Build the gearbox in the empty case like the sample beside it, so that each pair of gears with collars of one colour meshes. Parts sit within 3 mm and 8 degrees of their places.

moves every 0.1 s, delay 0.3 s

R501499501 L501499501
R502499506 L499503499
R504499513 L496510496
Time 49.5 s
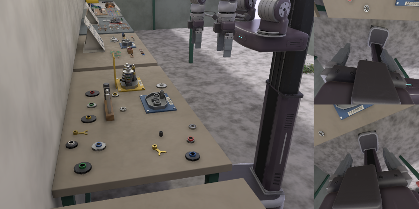C525 R550588615500600500494500600094e584474638 L568578540499600500495500600094e604464558

R506499525 L491520491500501500500
R509499539 L484531485500502500460
R510499547 L481538481500502500460
R511499550 L480541479499502501473
R512499552 L479542478499502501500
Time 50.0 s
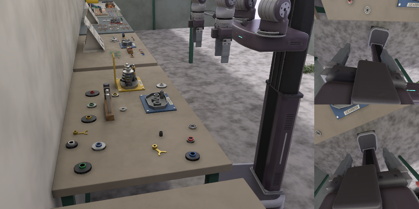C525 R552587623500600500494500600094e585473641 L564585536500600500496500600080e598467554

R513499553 L479542479
R513499552 L480542479499501501500
R512499552 L480542478499502501500
R512499553 L479543478
R513499553 L478543478499502501500
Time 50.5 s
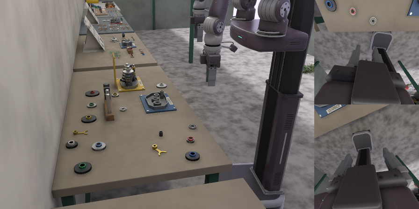C525 R557587650500600499494501600094e589469655 L553608524500600501499499600037e578485540

R512499553 L479542478499502501500
R512499553 L479543478499502501500
R512499553 L479542479499502501500
R512499554 L481541480499502501500
R513500554 L485534484
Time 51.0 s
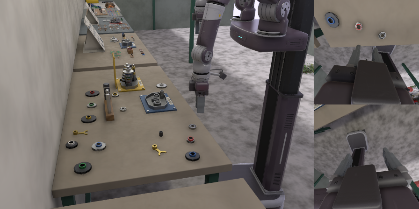C525 R563587678500600499494501600094e592467669 L541632512500600500502500600037e566509529

R513500553 L491524491
R512499552 L496513496
R512499550
R510499542
R507499529501500500500 L501499500500500500500
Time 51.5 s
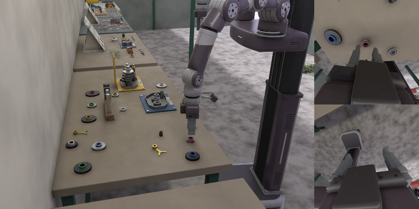C525 R569587706500600499494501600094e595469683 L533651504500600500505500600037e562533524

R504499516
hold
hold
hold
hold
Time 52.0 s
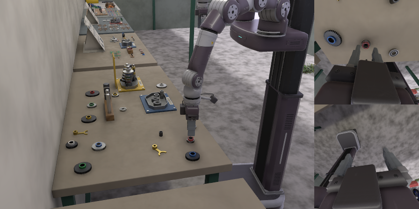C525 R572587722500600499494501600094e596471693 L533651504500600500505500600037e562534524

R501500501
hold
L502498501
hold
hold
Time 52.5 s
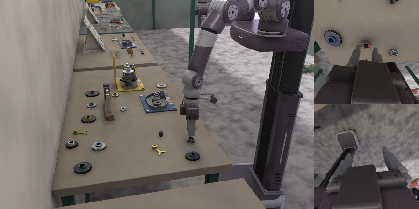C525 R572587722500600500494500600094e596471693 L533651504500600500505500600037e562534524

L501500500
L500503499
L499507498
L500513499
L500516499
L501513500
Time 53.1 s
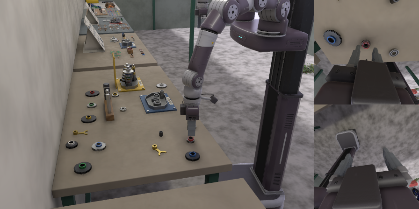C525 R572587722500600500494500600094e596471693 L533652504500600500505500600037e562534524

L501508500
hold
L501500500
L501499500500500500463
hold
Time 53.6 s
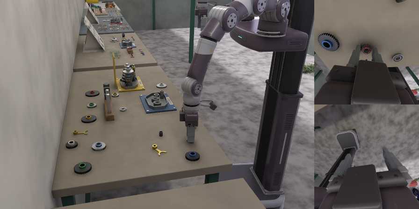C525 R572587722500600500494500600094e596471693 L533659503500600500505500600037e562542524

hold
hold
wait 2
L500493502
L498486506
L494482517500501500500
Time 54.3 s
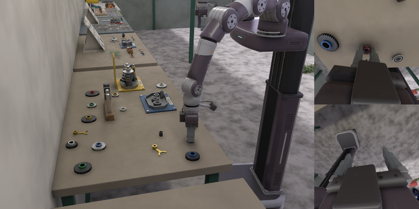C525 R572587722500600500494500600094e596471693 L533659503500600500505500600023e562542524

L490482530500502500500
L485484541
L482488546500501500500
L482492548501502500500
L481493549501502500500
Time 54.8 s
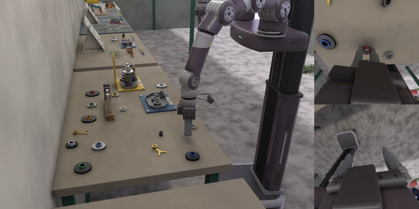C525 R572587722500600500494500600094e596471693 L530653510500600500506500600023e559535528

L482494548501502500500
L482494548
L481494549500502501500
L481494548
L481494548501502500500
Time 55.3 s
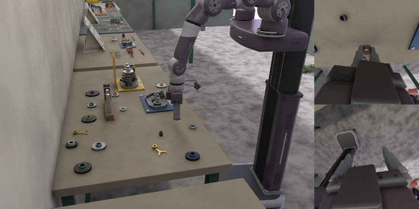C525 R572587722500600500494500600094e596471693 L519648536500600500509500600023e552530546

L481494548501502500500
L481494548
L481494547501501500500
L483497545501502500500
L484499541
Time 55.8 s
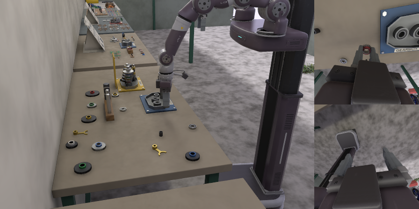C525 R572587722500600500494500600094e596471693 L508645563500600499512501599023e548531565

L489502529500501501500
L494505515
L498504505
L500501500
hold
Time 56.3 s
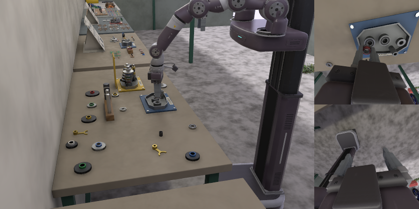C525 R572587722500600500494500600094e596471693 L499644586500600499515501599023e547537579

hold
hold
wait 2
L501499498
hold
hold
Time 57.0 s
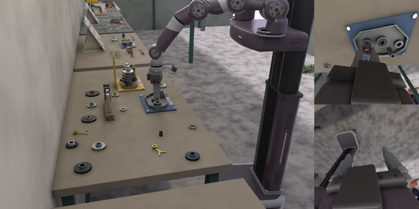C525 R572587722500600500494500600094e596471693 L498646587500600500515500599023e547539580

L501499499
hold
L501502499
L501506500
L501508501501500501500
L501508500
L502509499
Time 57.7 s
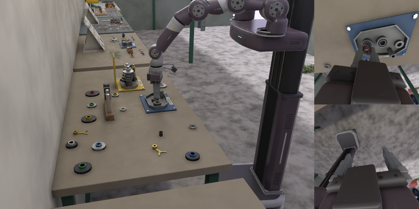C525 R572587722500600500494500600094e596471693 L498646587500600500515500599023e547540580

L501507499500500500500
L501505499
hold
hold
hold
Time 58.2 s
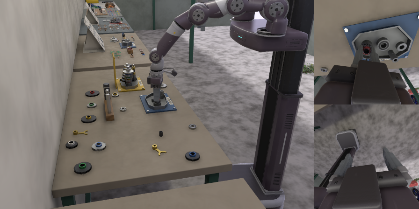C525 R572587722500600500494500600094e596471693 L498651587500600500515500599023e547544580

L502501499500500500510
hold
L501500499
hold
L501497499
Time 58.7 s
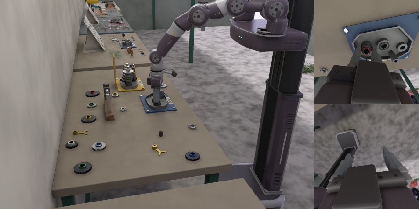C525 R572587722500600500494500600094e596471693 L499652587500600500515500599033e548545580

L501492499
L501485499
L501473500
L502462500
L501458499
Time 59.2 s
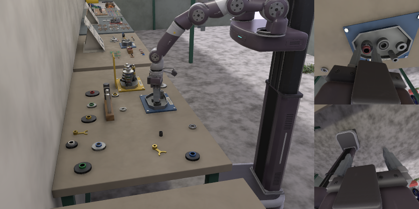C525 R572587722500600500494500600094e596471693 L498650587499600500515500599033e547544580

L501459499
L501468499
L501480499
L500490499
L501496499
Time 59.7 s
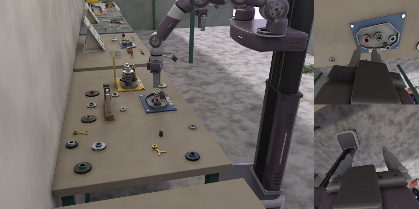C525 R572587722500600500494500600094e596471693 L498630587499600500515500599033e548526580

hold
L501499499
hold
B504500499
B512499497
B521498494
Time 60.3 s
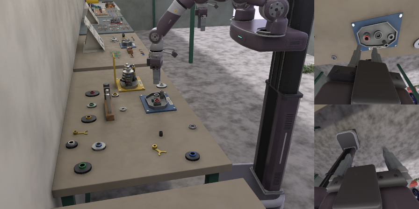C525 R572587722500600500494500600094e596471693 L499627587499600500515500599033e549522580

B529497492
B537497490
B544496489
B549495487
B554495486
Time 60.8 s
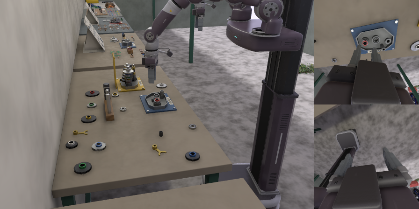C525 R566587724499600500496500600094e589471694 L491626590499600500517500599033e540522581

B557495485
B560494484
B561494484
B561494484
B560494484
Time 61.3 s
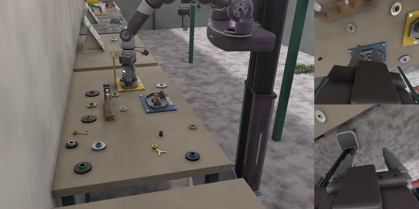C525 R543587728500600500501500600094e565471698 L461627599499600500522500598033e510522588

B558495485
B554495486
B549495487
B544496488
B537497490
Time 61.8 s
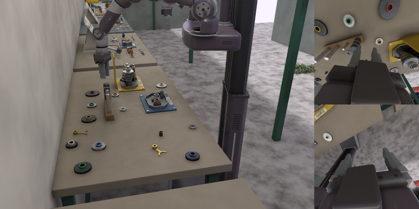C525 R517587736500600500507500600094e537471704 L426627611500600500527500596033e476522597

B529498492
B522498494
B513499497
hold
hold
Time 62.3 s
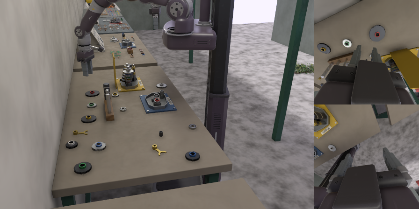C525 R499587742500600500511500599094e518471709 L403627621500600500531500595033e453521605

hold
hold
hold
hold
hold
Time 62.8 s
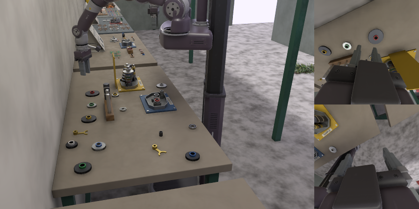C525 R497587743500600500512500599094e515471709 L401626622499600500532500595033e449521606

hold
hold
hold
L502505502
L502514506500500500505
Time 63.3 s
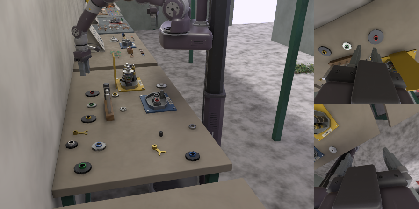C525 R496587743500600500512500599094e515471710 L400627622500600500532500595033e449522606

L504526511
L506534515
L507539517
L506539516500499500500
L505530511
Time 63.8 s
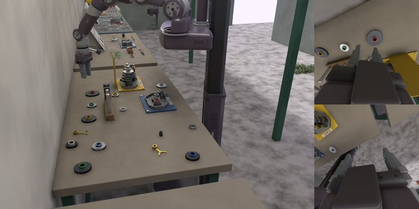C525 R497587743500600500512500599094e515471710 L401633625500600500532500595038e449528608

L503519505
L502509501
L501502500
hold
L501499499
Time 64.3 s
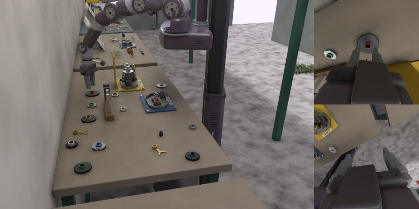C525 R497587743500600500512500599094e515471709 L404651633501600500531500595038e450545613

hold
L501503500
L502507502
L502512502
L502515500
L501512499
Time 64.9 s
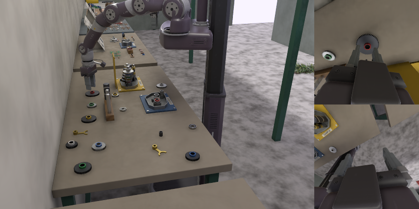C525 R497587743500600500512500599094e515471710 L404652633500600500531500595038e450547613

L501508499
L501503499
L501501499
hold
hold
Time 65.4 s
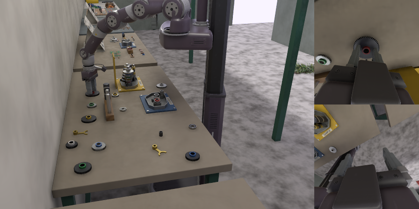C525 R497587743500600500512500599094e515471709 L404659634500600500531500595038e451555613

L501499499500500500462
hold
hold
hold
hold
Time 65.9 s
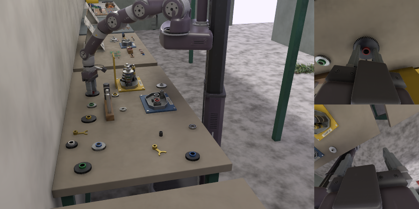C525 R497587743500600500512500599094e515471710 L404659634500600500531500595034e451555613

hold
L501492499
L501483499
L500470499
L501460499
L501455499
L501454499
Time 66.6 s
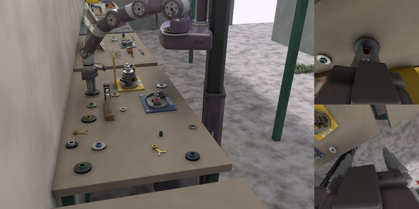C525 R496587743500600500512500599094e515471709 L404656634500600500531500595024e451551613

L501455499
L500457499
L500467499
L500478499
L501489499
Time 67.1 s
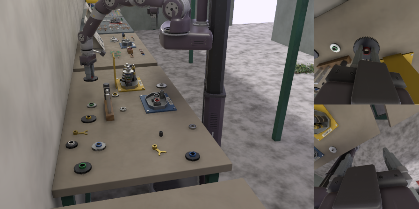C525 R497587743500600500512500599094e515471710 L404634634500600500531500595024e451529613

L501495499
hold
hold
B498503498
B492511491
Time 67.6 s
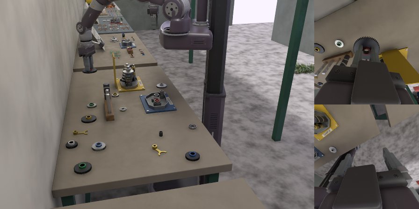C525 R496587743500600500512500599094e515471709 L404624634500600500531500595024e452521613

B484523481
B477535473
B472544467
B469548463
B468550461
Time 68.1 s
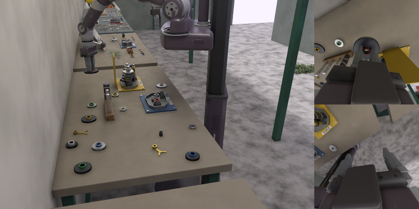C525 R504588738500600499516501599094e521471705 L408625633501600499535501594024e454520610

B469547463
B473541467
B479533474
B486522483
B493509492
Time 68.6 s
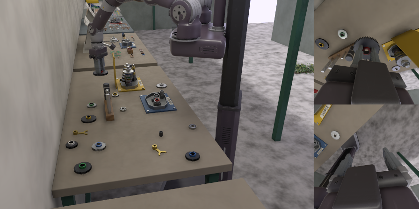C525 R533587713500600500529500596094e543471680 L423624622500600500547500588024e465521595

hold
hold
hold
hold
hold
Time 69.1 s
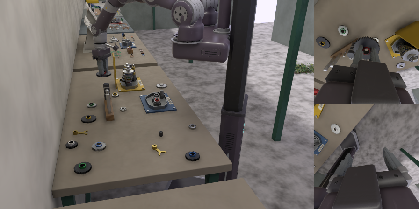C525 R541587705500600500533500594094e552471669 L427624619500600500551500586024e469521588

hold
hold
hold
hold
L508499497500501500500
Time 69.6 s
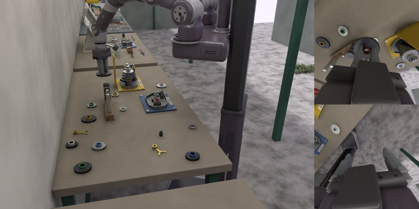C525 R541587705500600500533500594094e552471669 L427624619500600500551500586024e469521588

L518501493500502500500
L531503489500504500500
L542504487500505500500
L549506486500506500500
L549507485500506499500
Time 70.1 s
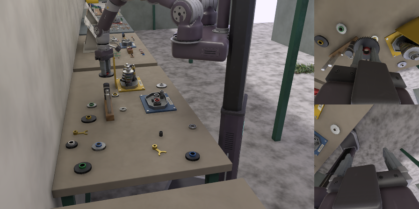C525 R541587706500600500533500594094e552471669 L432625618500600500553500585024e470518589

L550507485500506499500
L549507485500506499500
L549507484500507499500
L550507484500507499500
L551508484500506499500
